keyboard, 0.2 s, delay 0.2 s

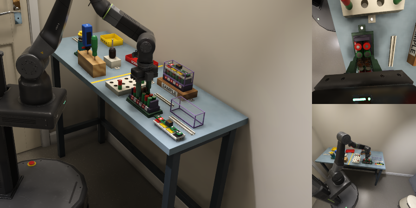R -3 783 1457, -1 100 0, 81 1 59, 37. Base. Camera 849, 3 50 87, 100 -7 0

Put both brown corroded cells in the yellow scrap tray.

> r27 w1 x2
